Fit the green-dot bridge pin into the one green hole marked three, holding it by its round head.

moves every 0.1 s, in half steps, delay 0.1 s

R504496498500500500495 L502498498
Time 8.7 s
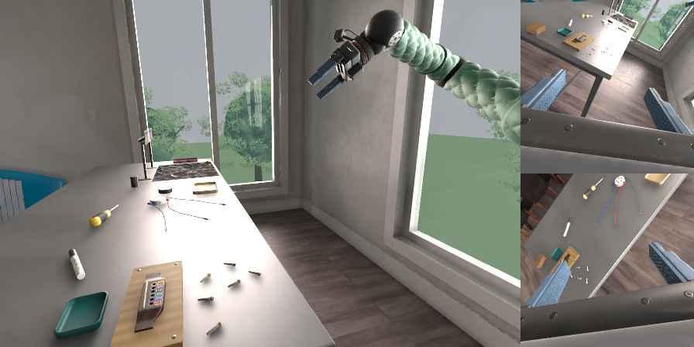C513 R536487440424564513537526589110e678469508 L549529246453523585585486551110e660605176

R498508490
R487528476502502500489
R475550459506502500500
R466566445506502498491
R462574437506502498500
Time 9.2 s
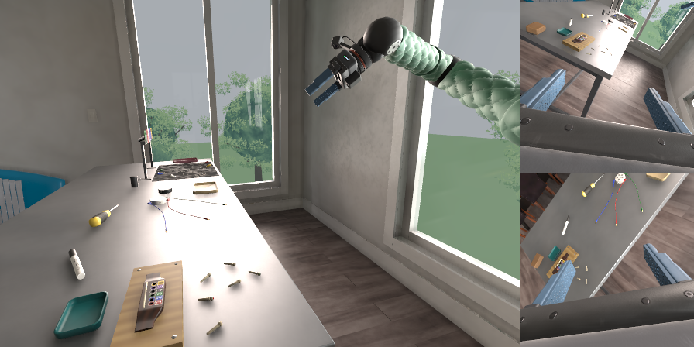C513 R532494434425564515538523590087e671468508 L549529246453523585585486551110e660605176

R460574435506502500491 L504496500
R462572435506502500500e364530500
R464568439506504500500
R466562445506502500491
R471552451504502500500
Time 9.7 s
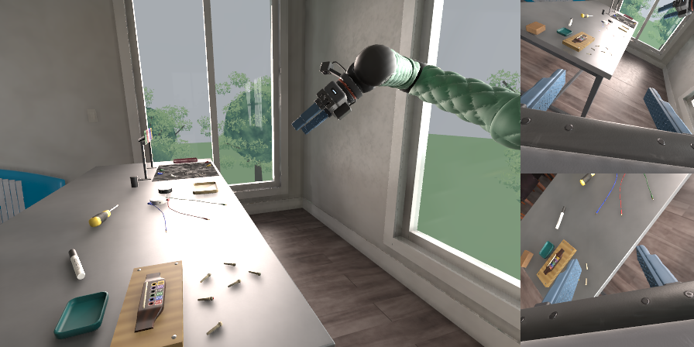C513 R522514418426564520541518590069e642472508 L549529246453523585585486551110e660605176

R475542457504502500500e388586499
R479538461504502500491e388618501
R481534469e408602495
R485528476e440536484
R489522478502500500500e465464477
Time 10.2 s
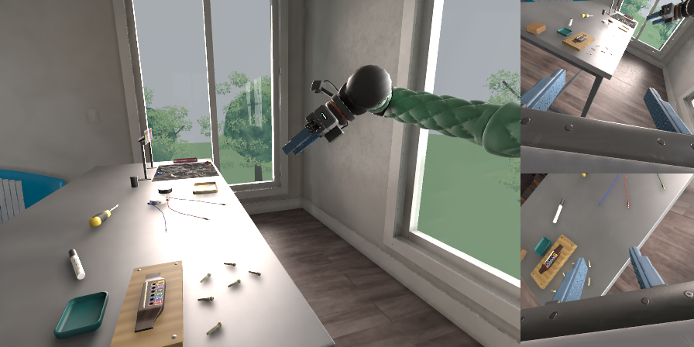C513 R515525408427564523542515589060e616492507 L549529246453523585585486551110e660605176

R491520476e475424469
R489524474502500500491e473408459
R483532470502502500500e464390445
R477540463504502500500e450372423
R475546457504500500490e439366402
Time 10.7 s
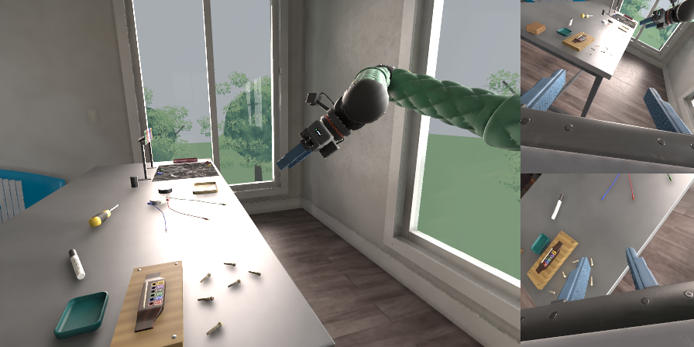C513 R511533402427564526543513589051e610476499 L549528246453523585585486551110e660605176

R473552453504500498500e429376388
R473558451504502498500e415416390
R468564447504502498495
R467570449506502500500
R467576449506502500500
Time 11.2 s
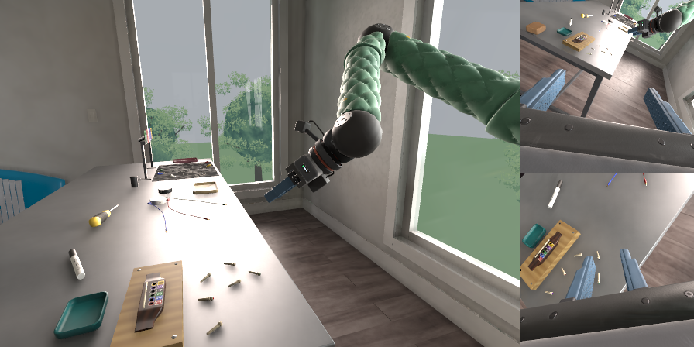C513 R502550388428563530545508589036e588450470 L549529246453523585585486551110e660605176

R469582449508502498500
R473580453508502498500
R479576461508504498500e409528411
R487566472506504500500e427554450
R496552486504502500500e445562480
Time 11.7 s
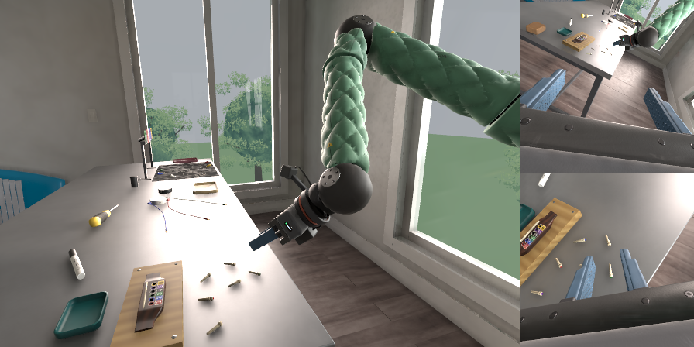C513 R495571377431562537548501588036e566455449 L549529246453523585585486551110e660605176

R498536498e464546489
R500516500502500500500e478522487
R502502498
hold
hold
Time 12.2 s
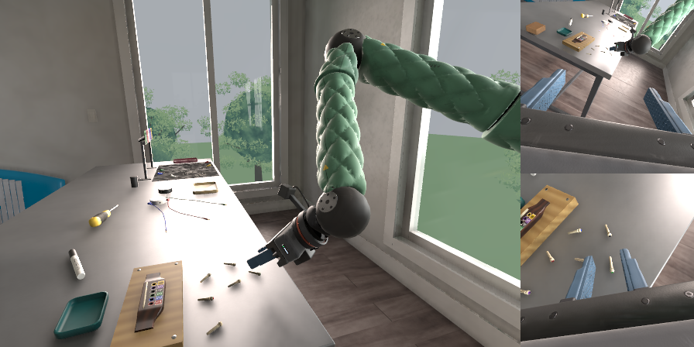C513 R494576377431561538548500588036e562461448 L549528246453523585585486551110e660605176

hold
hold
R504494502
hold
R504494500
hold
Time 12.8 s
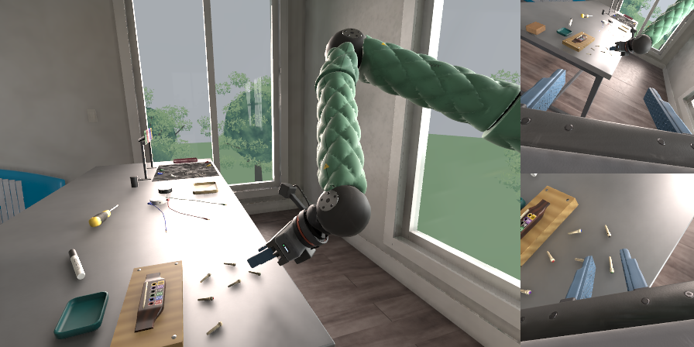C513 R494576377431561538548500588036e562461449 L549528246453523585585486551110e660605176

hold
R502498500500500500490
R502508500
R502520500500502500482
R502528500
R500528500500502500500
R502522500
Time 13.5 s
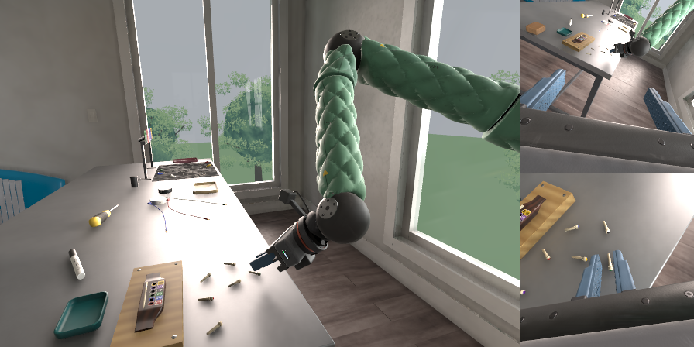C513 R494580377431561539549500587018e560463446 L549529246453523585585486551110e660605176

R502514500
R502508500
R502506500
R502504500
hold
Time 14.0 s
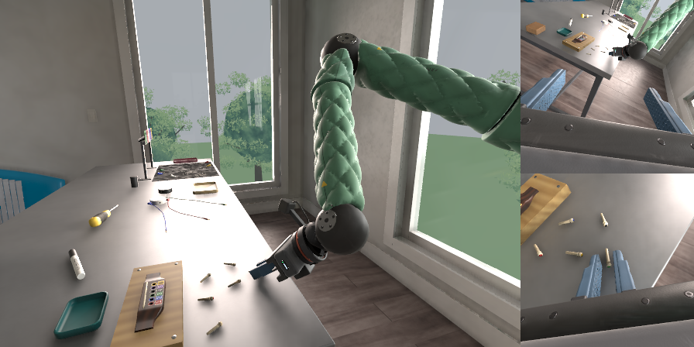C513 R494584377431561539549500587018e558464445 L549528246453523585585486551110e660605176

hold
R502500500
R502498500498500498496
hold
hold
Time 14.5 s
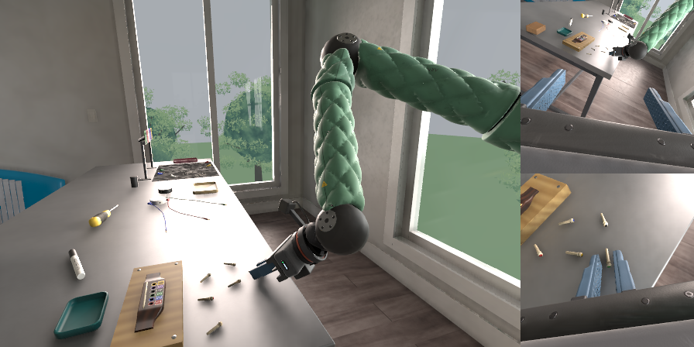C513 R494584377431562539550500587014e558464445 L549529246453523585585486551110e660605176

R502498500500500500496
hold
R502498498500500500497
hold
R502498500500500500497
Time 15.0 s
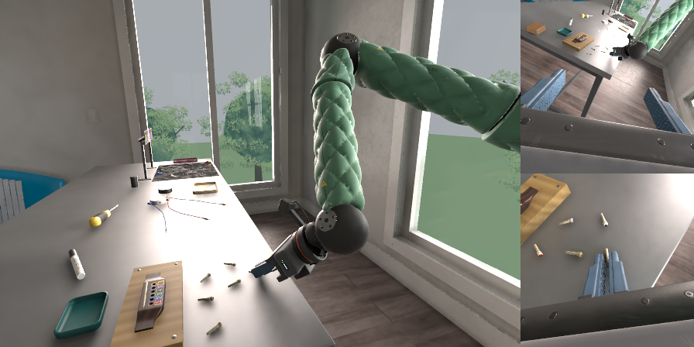C513 R494584377432561539550500587007e558464445 L549529246453523585585486551110e660605176

hold
hold
R502496500500500500506
R502490500
R502480500
R502462500
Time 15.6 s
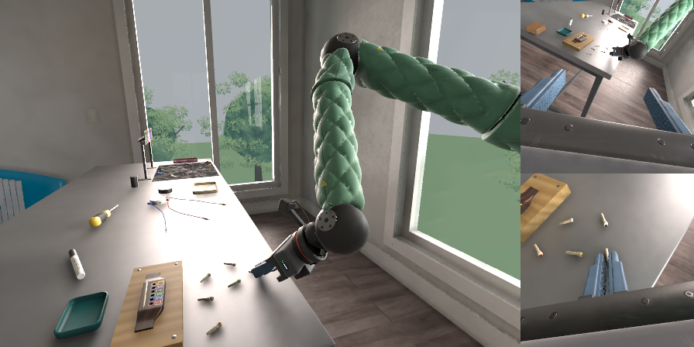C513 R494583377432562539550500587006e559463445 L549529246453523585585486551110e660605176

R502452500
R502464500
R504484500
hold
hold
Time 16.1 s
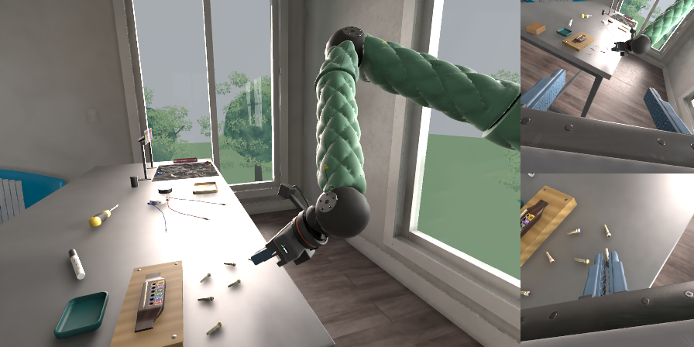C513 R494576377432562539550500587006e562460447 L549528246453523585585486551110e660605176

R498490500492506498500e496512506
R496480498484514498500e500514514
R492472498478520499500
R488470494474522497500
R482470491470526495500
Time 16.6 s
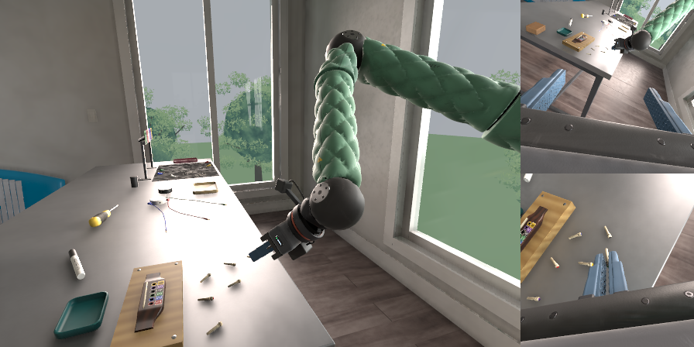C513 R493574377435566539556507582006e563461451 L549528246453523585585486551110e660605176

R478472489470526497500
R476476489470526497500
R474478489470524497500
R470478485470526497500
R469482483470526497500
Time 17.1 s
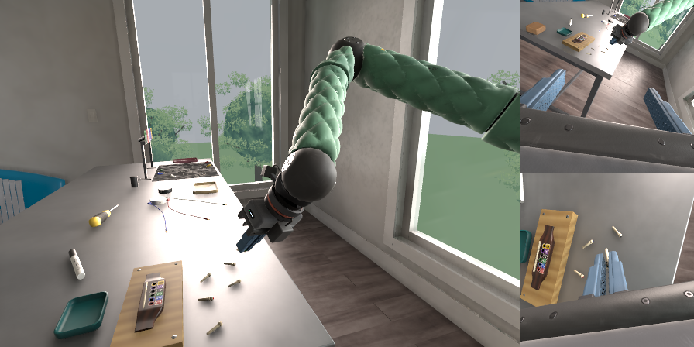C513 R487568374446578533574524563006e566464456 L549529246453523585585486551110e660605176

R467484483470526497500e484524496
R465486483470524497500
R461486483470524497500
R463488481470524497500
R463492479470526497500
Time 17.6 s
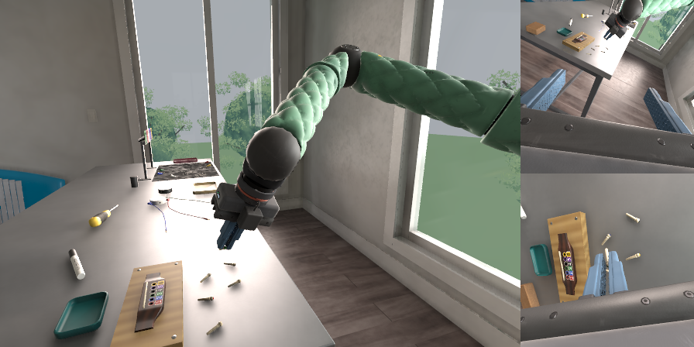C513 R477565369457588521587535534006e564469458 L549528246453523585585486551110e660605176

R461492479470526497500
R463494479470524497500
R463496479470524497500
R463498479470526497500
R463500481470526497500e479502471
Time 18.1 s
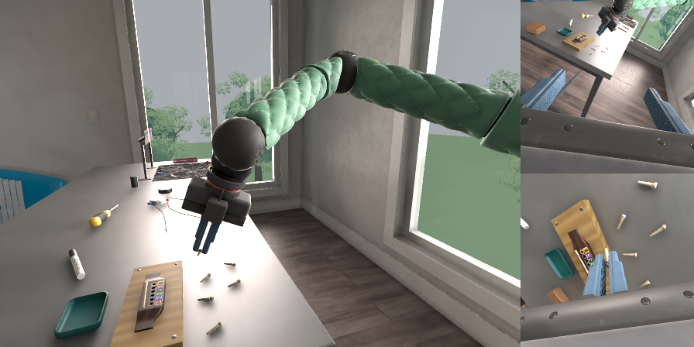C513 R467564364463592507593537506006e561473457 L549529246453523585585486551110e660605176

R465500481470524497500e481500473
R467500479470524497500e479512479
R469504481470526497500e479520483
R470506485470526497500e481504475
R472506485470524497500e483504476
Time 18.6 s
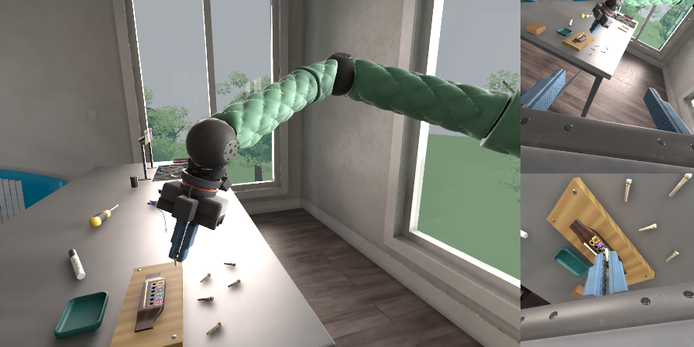C513 R457566359466593489591530472006e558474453 L549529246453523585585486551110e660605176

R475504483470524497500e482520487
R480508487470526497500e484524490
R484510488470526497500e486510484
R486512488472524497500e488510486
R490510490472524497500
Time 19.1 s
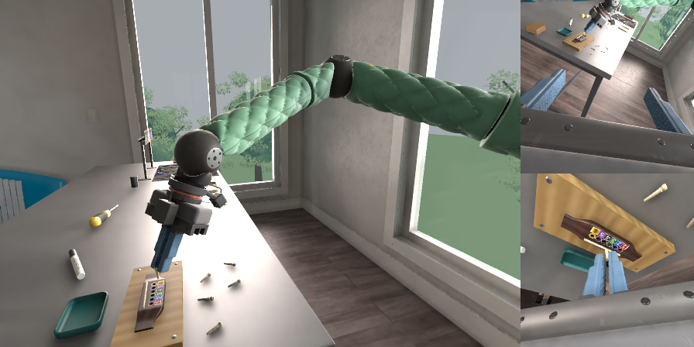C513 R451569356465589472583516447006e557476453 L549529246453523585585486551110e660605176

R494512494474522497500
R498508496476520497500e492512494
R500506496482514499500e490500484
R502502496488510500500
hold
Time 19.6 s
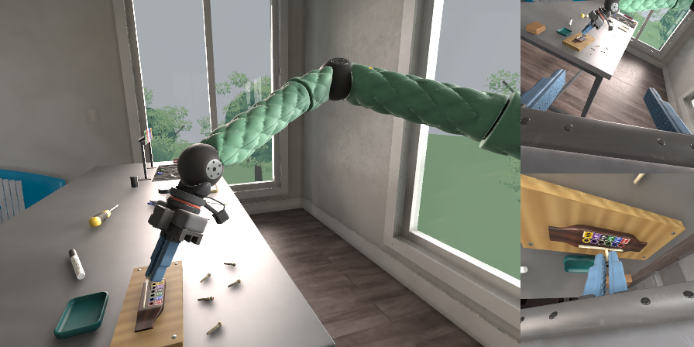C513 R449572354462584461573501432006e558477454 L549528246453523585585486551110e660605176

hold
hold
R506500498500500498500
R508502496
R506504498500500498500
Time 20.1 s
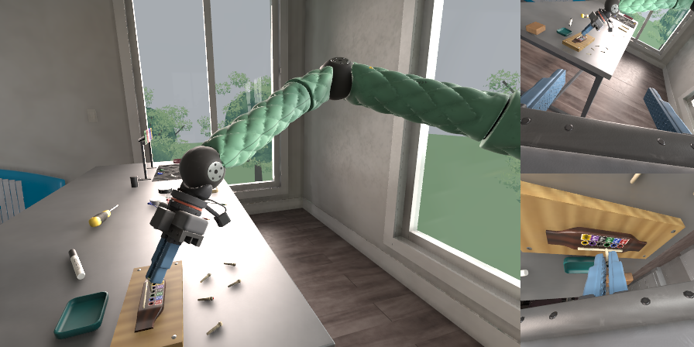C513 R449573354462584460572499431006e558477455 L549528246453523585585486551110e660605176

R504504498
R504506500
R504508498
R502510500
R502512500502500498500
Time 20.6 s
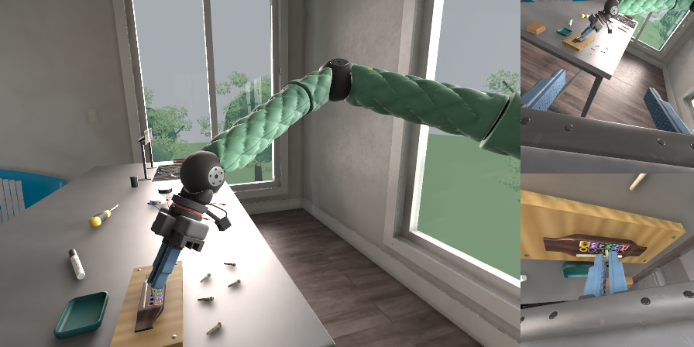C513 R449575354463584460572499431006e557478454 L549528246453523585585486551110e660605176

R504508500510500490500
R504504500519500481500
R504498498525500477500
R504494500527500477500
R504492500527500477500
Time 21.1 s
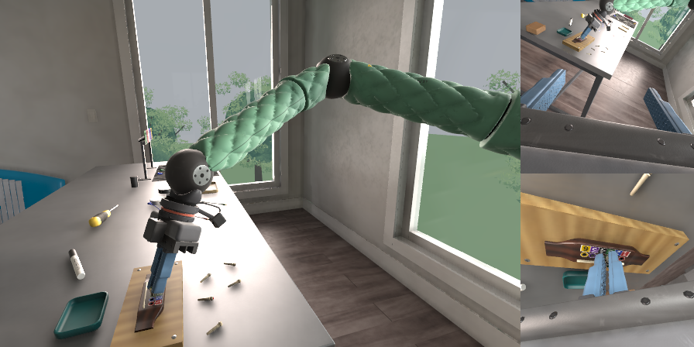C513 R450577354476593474572499431006e553475444 L549529246453523585585486551110e660605176

R504492500525500475500
R504492500525500475500
R504494502525500477500
R504494500525500477500
R502494500523500477500
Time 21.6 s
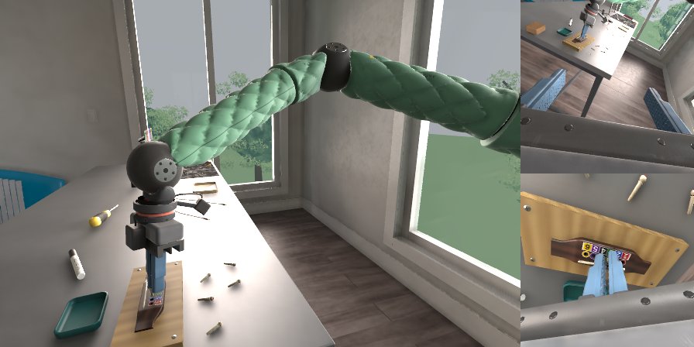C513 R450577354494600493572500431006e548473432 L549528246453523585585486551110e660605176

R502494498516500486500
hold
hold
R504494502 L504496502
R502496502500500500490
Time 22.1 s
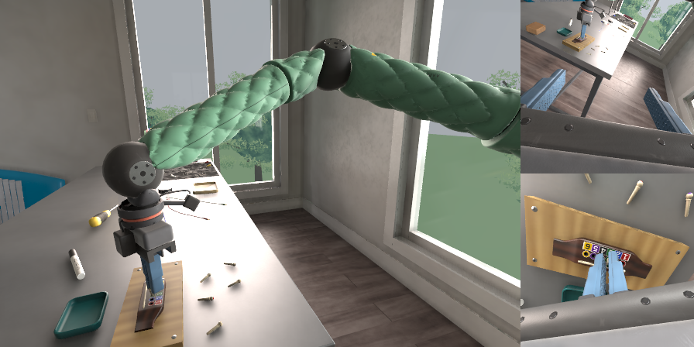C513 R450576354503600503572500430006e544472423 L549528246453523585585486551110e660605175

R502500500498500502500
R502504500496500506500 L502498498
R502508500
R502512500498500502500e487516482
R502516500
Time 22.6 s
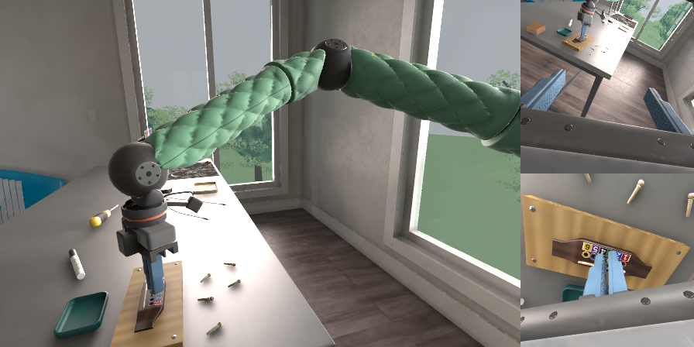C513 R450577354500600500572500431006e545472424 L549528246453523585585486551110e660605175

R502518500
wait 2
R502504500
R502500500
R502498500
R502496500
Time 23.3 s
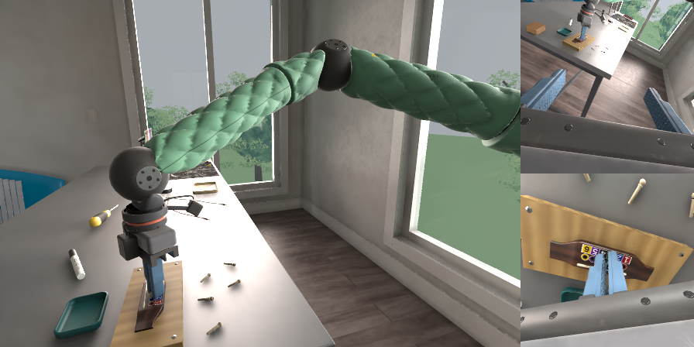C513 R450579354500600500572500430006e545473424 L549529246453523585585486551110e660605176

hold
hold
R502496500500500500510
R502496500500500500507
hold
hold
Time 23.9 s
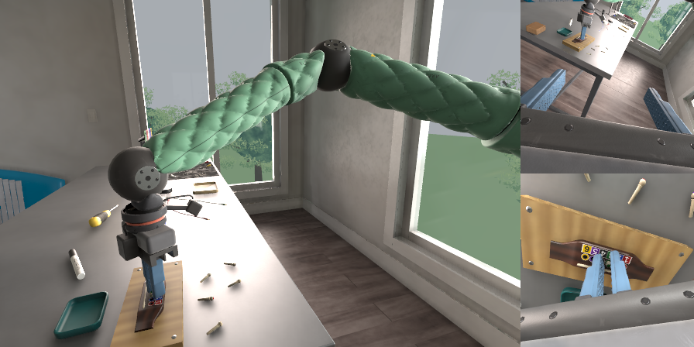C513 R450579354501600500572500431015e545473424 L549529246453523585585486551110e660605175

R506492502
R508488504
R510476506496500504512
R510462506492500508500
R512446512486500514532
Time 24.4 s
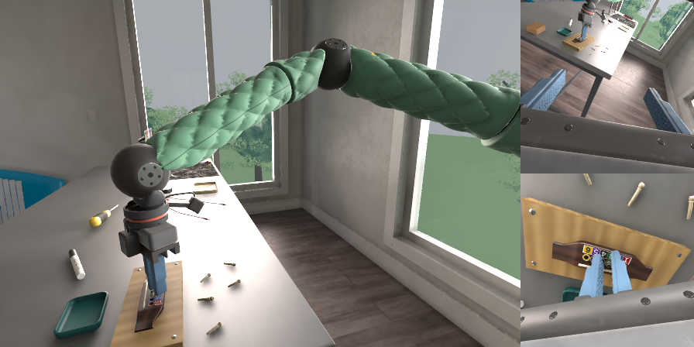C513 R451576355499600499572500431014e547471428 L549529246453523585585486551110e660605175

R518434515481500519500
R525430523479500521515
R529434525477500523500
R525440525479500521500
R519454519484500514500
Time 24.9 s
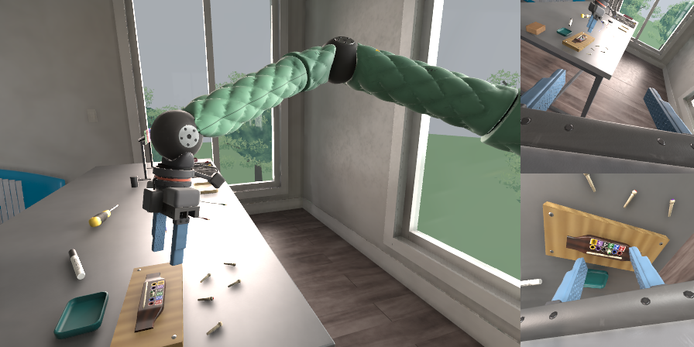C513 R455562359484597483572500431060e557466446 L549528246453523585585486551110e660605175

R512468508490500508500
R508484502
hold
hold
hold
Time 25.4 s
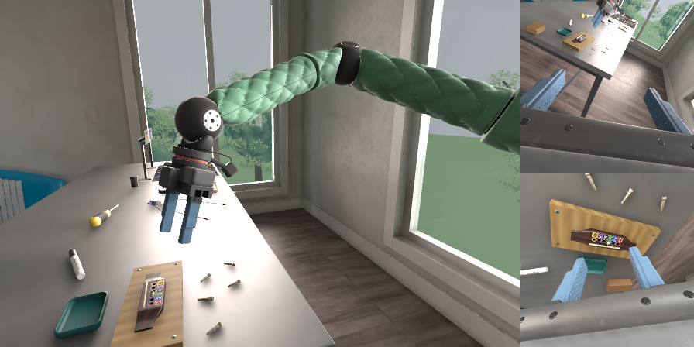C513 R457556362477594476572500430060e563467455 L549529246453523585585486551110e660605176

hold
hold
hold
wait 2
R504496496500500502500
hold
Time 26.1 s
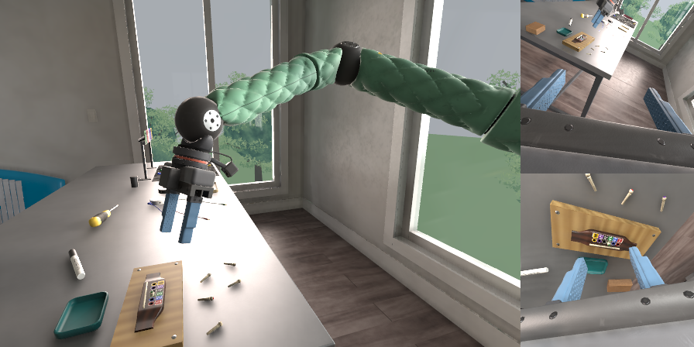C513 R458556362477594476572500430060e563467455 L549529246453523585585486551110e660605176

hold
hold
hold
hold
hold
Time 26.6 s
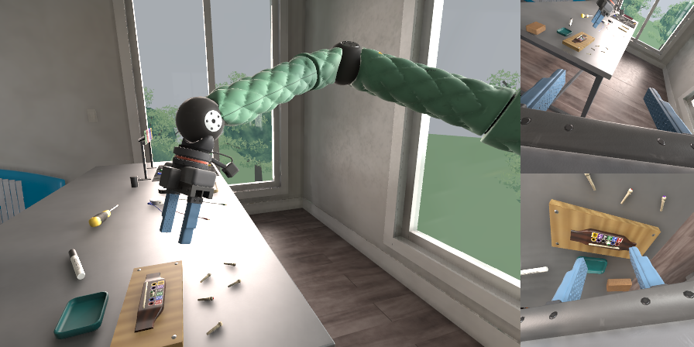C513 R458556362476594476572500430060e563467455 L549529246453523585585486551110e660605175

hold
hold
hold
hold
hold
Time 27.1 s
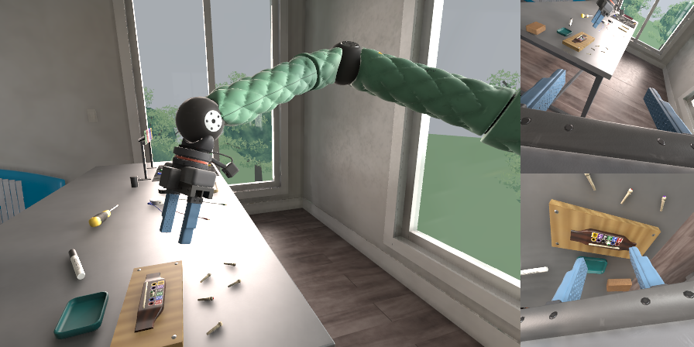C513 R458556362476594476572500430060e563467455 L549529246453523585585486551110e660605175

done
